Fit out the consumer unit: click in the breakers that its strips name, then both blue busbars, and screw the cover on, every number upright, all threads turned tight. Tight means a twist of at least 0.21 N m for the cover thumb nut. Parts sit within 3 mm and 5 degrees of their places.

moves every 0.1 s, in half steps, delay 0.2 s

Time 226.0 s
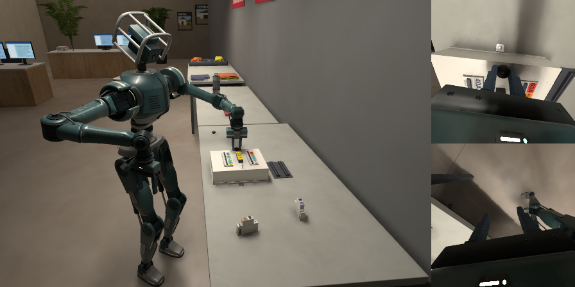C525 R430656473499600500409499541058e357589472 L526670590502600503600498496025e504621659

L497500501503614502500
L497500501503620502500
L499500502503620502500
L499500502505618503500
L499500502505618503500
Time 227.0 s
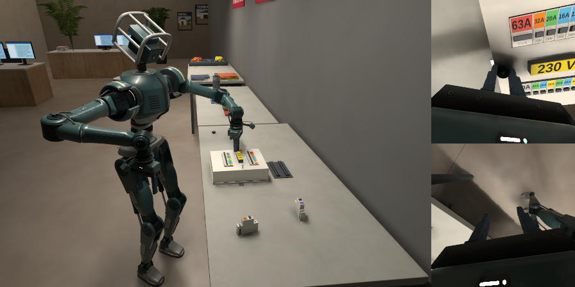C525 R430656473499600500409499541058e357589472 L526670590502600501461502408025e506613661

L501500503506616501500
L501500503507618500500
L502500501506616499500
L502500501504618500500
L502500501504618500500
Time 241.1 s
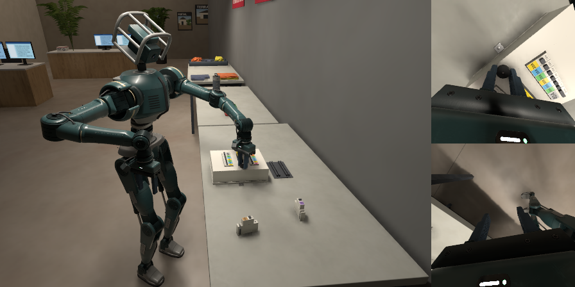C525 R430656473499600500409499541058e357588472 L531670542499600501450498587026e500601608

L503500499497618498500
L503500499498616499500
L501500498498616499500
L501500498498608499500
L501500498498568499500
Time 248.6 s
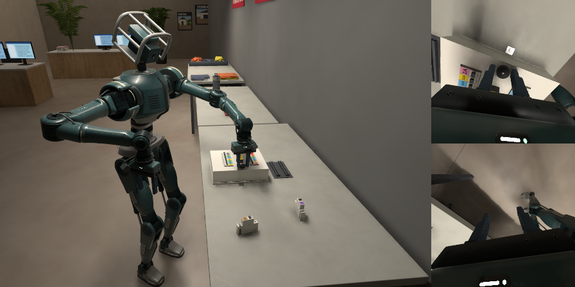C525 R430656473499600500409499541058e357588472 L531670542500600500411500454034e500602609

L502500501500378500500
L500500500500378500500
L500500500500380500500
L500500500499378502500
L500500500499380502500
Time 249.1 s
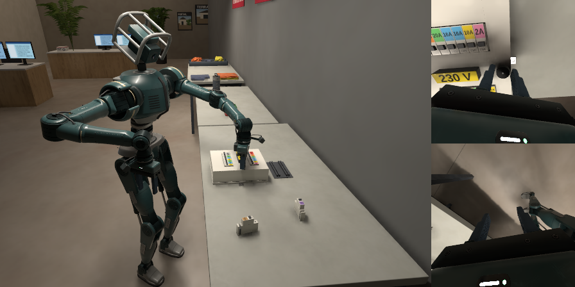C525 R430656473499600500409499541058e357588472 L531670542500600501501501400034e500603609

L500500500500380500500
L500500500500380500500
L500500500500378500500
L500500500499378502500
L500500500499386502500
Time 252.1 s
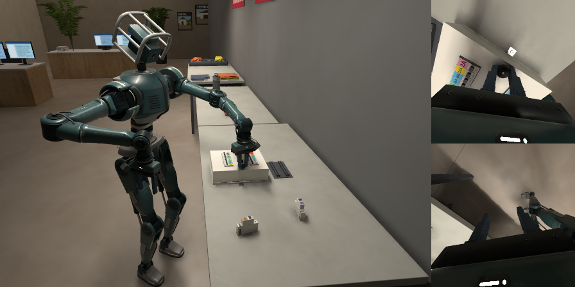C525 R430656473499600500409499541058e357588472 L531670542499600501403500478025e500602609

L500500500498620499500
L501500498499622497500
L501500498499622497500
L501500498501620498500
L501500498500622500500
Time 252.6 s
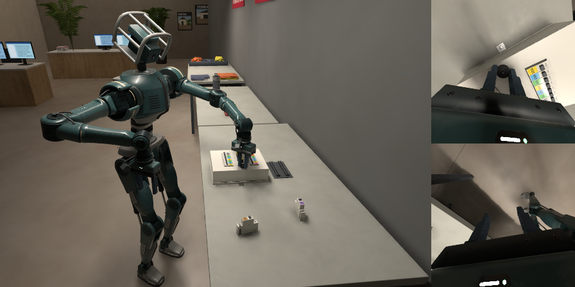C525 R430656473499600500409499541058e357588472 L531670542500600501436499577025e500601609

L502500501500622500500
L502500501500622500500
L502500501500620500500
L501500498498620499500
L501500498498612499500
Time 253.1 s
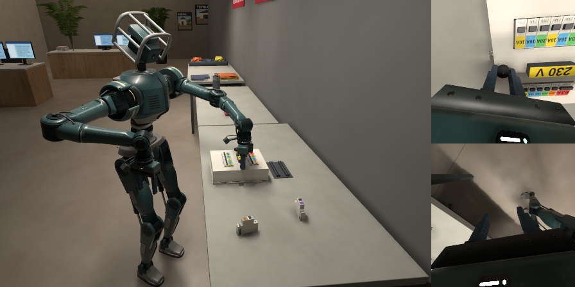C525 R430656473499600500409499541058e357588472 L531670542499600501531499595025e500601609

L501500498500572500500
L502500501500526500510
hold
hold
hold
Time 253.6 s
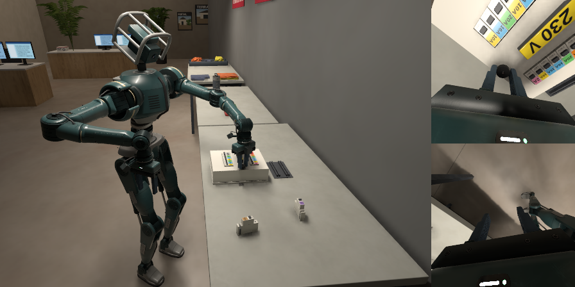C525 R430656473499600500409499541058e357588472 L531670542499600501582500557032e500601608

L498500499500492500500
L498500499500452500500
L498500499500406500500
L500500500500384500500
L500500500500382500500
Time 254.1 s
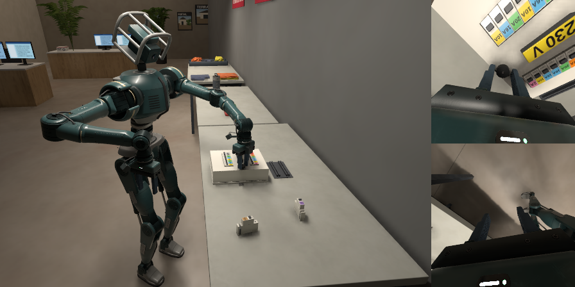C525 R430656473499600500409499541058e357588472 L531670542499600501557500582035e500601609

L500500500500380500500
L500500500500378500500
L500500500499378502500
L500502500497380501500
L500502500500380500500
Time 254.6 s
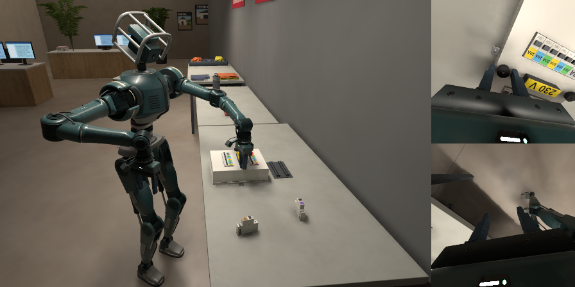C525 R430656473499600500409499541058e357588472 L531670542499600501452499588035e500601609

L500500500500380500500
L500500500500378500500
L500500500500378500500
L500500500499378502500e499510502
L500500500499380502500
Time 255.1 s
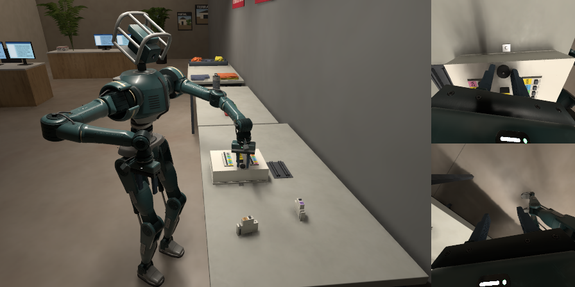C525 R430656473499600500409499541058e357588472 L531670542500600501400500508035e500601609

L500500500500380500500
L500498500500378500500
L500500500500380500500
L502500501500378500500
L500500500500380500500
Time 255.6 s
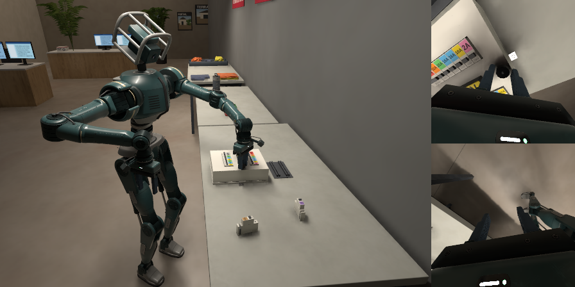C525 R430656473499600500409499541058e357589472 L531670542500600500449500414035e500603609

L498500499500378500500
L500500500499380502500
L500500500499380502500
L502500501500380500500
L500500500500378500500
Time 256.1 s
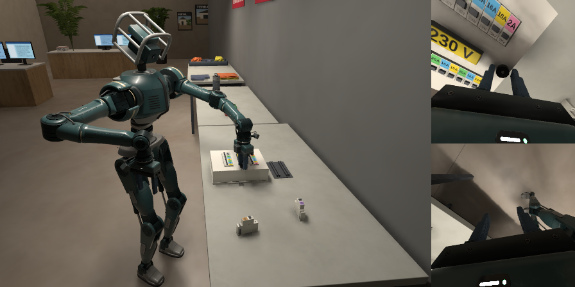C525 R430656473499600500409499541058e357589472 L531670542500600500553501415035e500603609

L498500499500378500500
L500500500499388502500
L500500500499430502500
L502500501500474500500
L500500500
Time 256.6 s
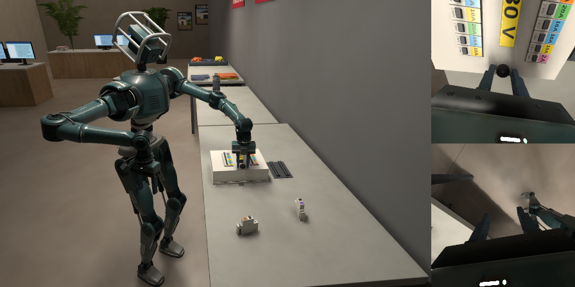C525 R430656473499600500409499541058e357589472 L531670542499600500600500507035e500604609

hold
L500500500500500500480
hold
hold
hold
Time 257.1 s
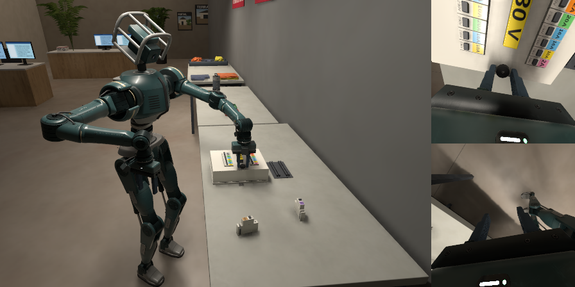C525 R430656473499600500409499541058e357589472 L531670542500600501600500509027e500604609

L502500501500508500490
L502500501500548500490
L502500501501592498500
L502500501501616498500
L502500501501618498500
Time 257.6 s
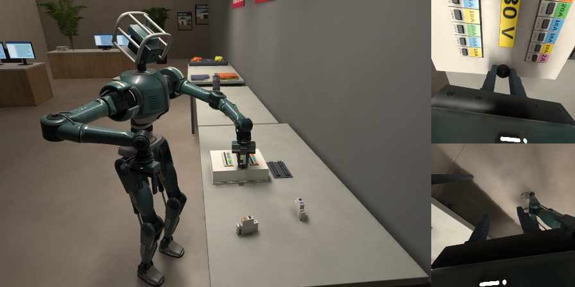C525 R430656473499600500409499541058e357589472 L531670542499600500597501475026e500604609

L502500501501620498500
L503500499501620498500
L503500499499622497500
L503500499499620497500
L503500499499620497500
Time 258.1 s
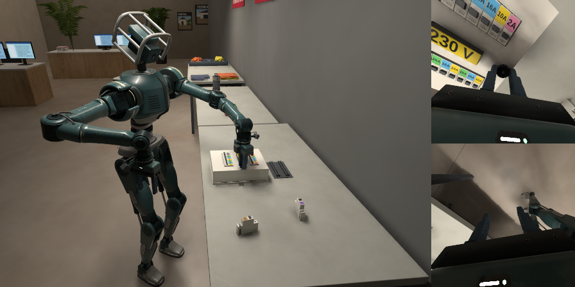C525 R430656473499600500409499541058e357589472 L530670542499600501533501406026e500603609

L503500499499620497500
L503500499499620497500
L503500499498620499500
L503500499500620500500
L501500498500618500500
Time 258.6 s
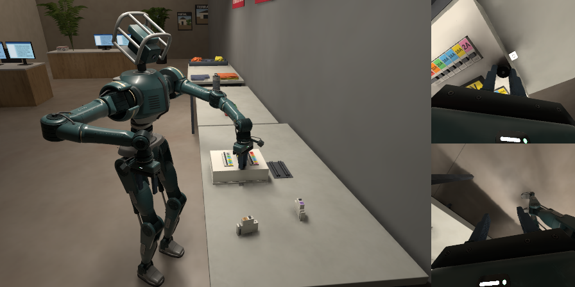C525 R430656473499600500409499541058e357589472 L530670542500600501430500428026e500602609

L501500498498620499500
L501500498498622499500
L501500498500622500500
L501500498501622498500
L501500498501620498500
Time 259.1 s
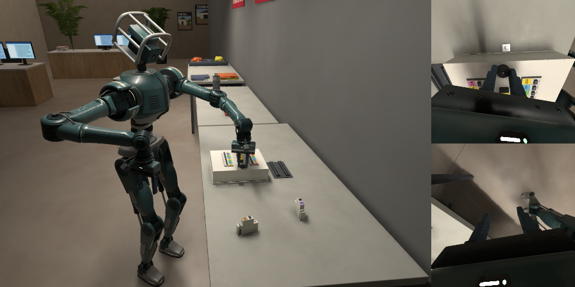C525 R430656473499600500409499541058e357589472 L531670542499600500408499539026e500602609

L501500498499620497500
L501500498498620499500
L500500500500612500500
L500500500500574500500
hold
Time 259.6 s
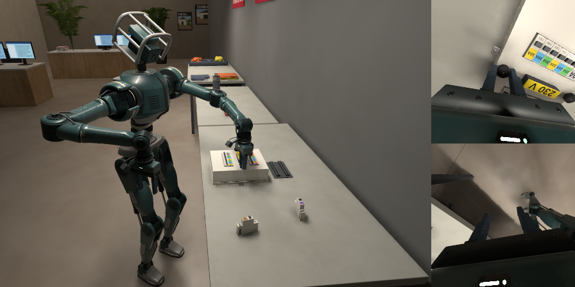C525 R430656473499600500409499541058e357589472 L531670542499600500481500598025e500601609

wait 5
L499502502500502500500
hold
hold
L499502502500524500500
L499502502500542500500
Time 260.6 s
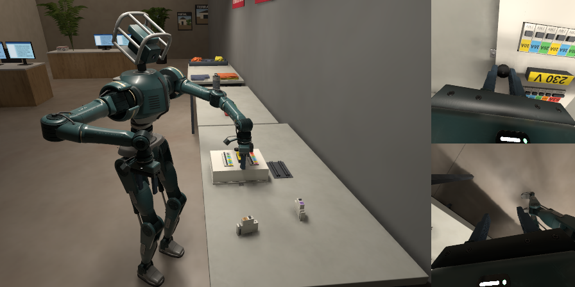C525 R430656473499600500409499541058e357589472 L531670542499600501503500600025e500601609

L499502502500534500500
L499502502500516500500
hold
hold
L499502502500504500519
